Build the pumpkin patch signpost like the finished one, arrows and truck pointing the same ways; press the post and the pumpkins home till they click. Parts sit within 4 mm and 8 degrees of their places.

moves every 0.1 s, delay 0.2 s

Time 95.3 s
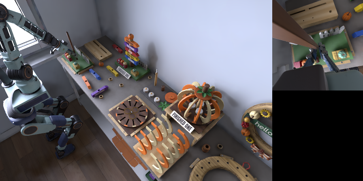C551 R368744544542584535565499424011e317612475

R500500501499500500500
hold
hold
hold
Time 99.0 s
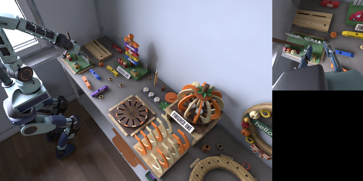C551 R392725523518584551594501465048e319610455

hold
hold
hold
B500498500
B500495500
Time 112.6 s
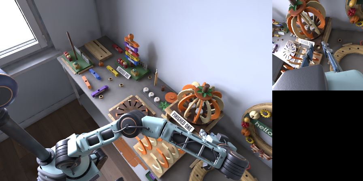C551 R578695346508572569594517471036e493648337

R459486533e463474527
R460486533500499502500e461475523
R459487534500499503500e459476519
R461489534e458478514
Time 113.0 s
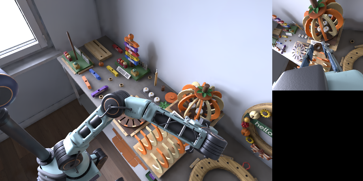C551 R560687360506572569594520471036e477635350

R460488535500499502500e456479510
R460488534499499502500e456481506
R460488533499499502500e455482501
R460489534500499502500e456483496
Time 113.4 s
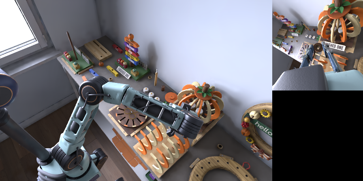C551 R543681375504572570593522472036e458625357

R461489533500499502500e457485492
R462490533499500502500e458488491
R462491533e460494500
R461492534499500501500e460499508
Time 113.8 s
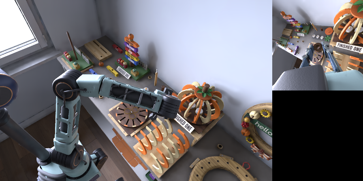C551 R525676389502572569593524472036e437617355

R461492536498500501500e460504515
R461492536498501501500e460509520
R460493535498501501500e459513521
R460493536499501500500e459516520
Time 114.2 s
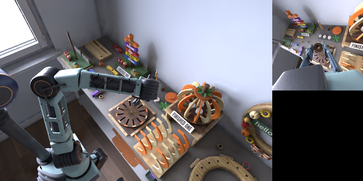C551 R509672404503574567592524470036e419616358

R460494536498502500500
R460495536498502500500
R462495535498502499500
R462495535497503499500
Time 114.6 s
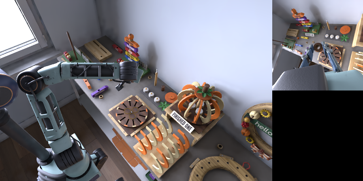C551 R491669420506576565591522466036e400624367

R461495536497503499500
R461496535497504498500e468525510
R461497535497504498500e470526510
R461498536497504498500e474524508
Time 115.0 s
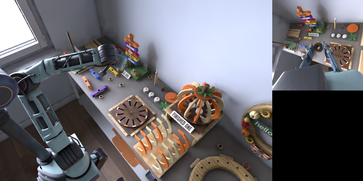C551 R473666435510579561590519461036e384633372

R462498535497504497500e478523507
R462499536497505497500e481523507
R462499536497505497500e485522508
R462499535497505496500e489520509
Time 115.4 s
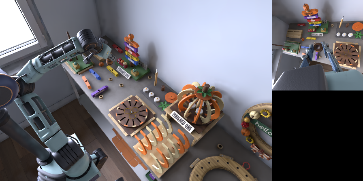C551 R456665451518581556588512454036e372644376

R463499534497505496500e493518509
R465498533497505497500e498515510
R469498529498504498500e502511510
R476499522499503498500
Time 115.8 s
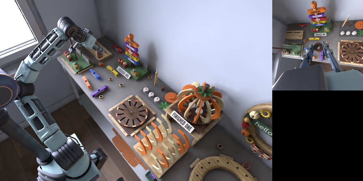C551 R438665466528583549584504446036e367654380

R486500514
R494499506500500500500
hold
hold
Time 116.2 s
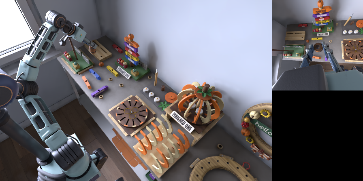C551 R428665477533583545581500442036e368657384

hold
hold
B500502500
B500506500
B500510500
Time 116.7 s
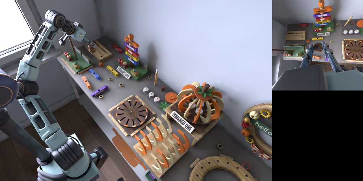C551 R427665477533583545581500442036e368657384

B500513500
B500516500
B500520500
B500523501
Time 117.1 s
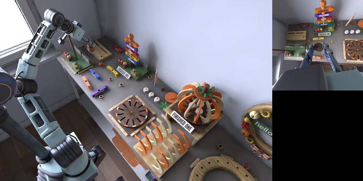C551 R425664480533583545581500442036e366657387

B500526501
B500528500
B500530500
B500533500
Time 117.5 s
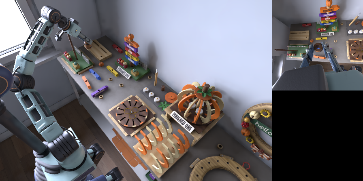C551 R418664487533583546581500442036e359657394

B500535501
B501535501
B501536500
B500538500
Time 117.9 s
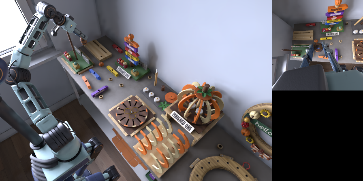C551 R409665499532583546582500442036e350657405

B500539501
B500538501
B500537500
B500537500
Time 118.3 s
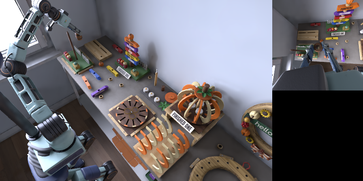C551 R398664512532583546582500442036e340657418

B500536500
B500536501
B500534501
B500531500
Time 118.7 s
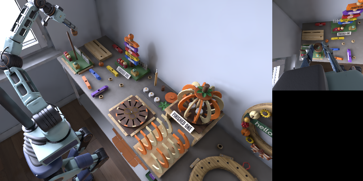C551 R388664524533583546582500442036e329657431

B500529500
B500528500
B500525501
B500522500
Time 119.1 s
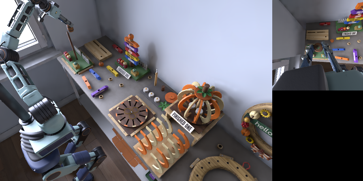C551 R379664535532583546582500442036e320657442

B500518500
B500515500
B500512500
B500508500
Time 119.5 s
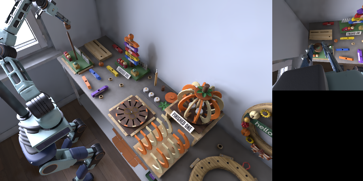C551 R372665543532583546582500442036e314657449

hold
hold
hold
R500507499
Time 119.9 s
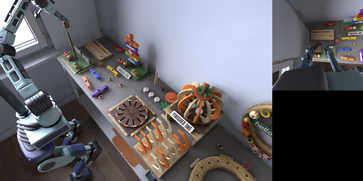C551 R370665546532583546582500442036e311657452

R500514498
R500515498
R501511498
R500507499
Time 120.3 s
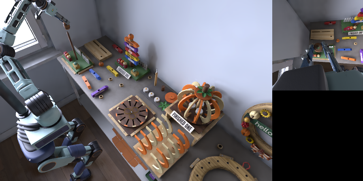C551 R370668545532583546582500443036e310658451

hold
hold
hold
hold
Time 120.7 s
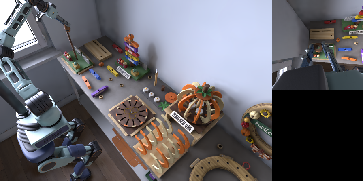C551 R370671545532583546582500442036e308660451

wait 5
R500500501
hold
hold
hold
R496505500
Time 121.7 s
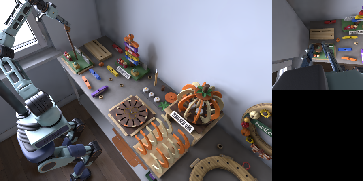C551 R370671545532583546582500442036e308660451

R494509501
R496509501
R499506500
R500505500
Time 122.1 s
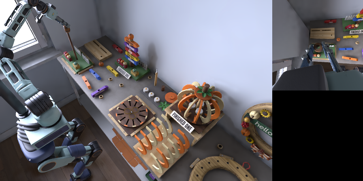C551 R369673545532583546582500442036e307661450

R499505500
R499505500e498506502
R500507500
R500508500
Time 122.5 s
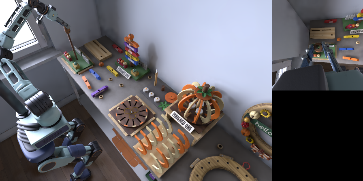C551 R369674545533582546582500442036e306662450

hold
hold
R499500501
R499494500
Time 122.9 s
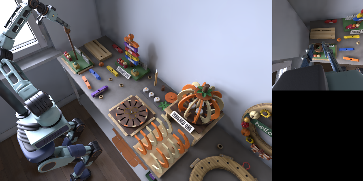C551 R369674545533582547582500443036e305663450

R500492498
R500495496
R500502498
R500505500
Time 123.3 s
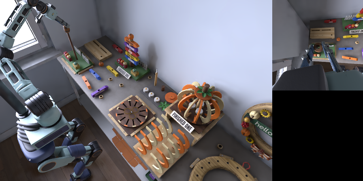C551 R368673544532583546582500442036e307661450

R500507500
R500506500
R500505500
R500506500
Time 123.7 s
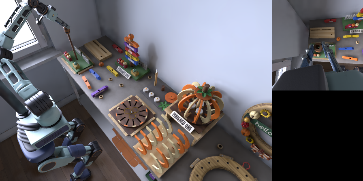C551 R368675544532583546582500443036e305662450

hold
hold
hold
hold
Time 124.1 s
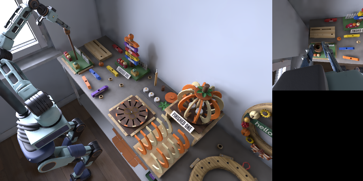C551 R368676544532583546582500443036e304663449

R501510500
R501521500e492514500
R501533500e488522500
R501541500e487524499
R501545500e487525498
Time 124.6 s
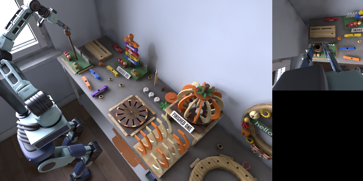C551 R368681544532583546582501443036e303666449

R501546500e488526498
R501548500
R501547500e491531500
R501547500e493540503
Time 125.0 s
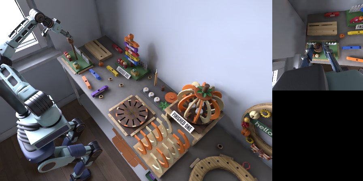C551 R368699544532583546582500443036e297676448

R502549500e494544502
R502548500e496545501
R502547500
R502541500e502543501
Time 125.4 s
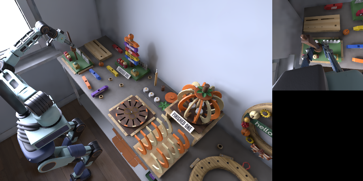C551 R368719544532583546582500443036e294692448

R502536500e504544501
R502528501e504531500
R502517500e503518500
R502509500e502510500
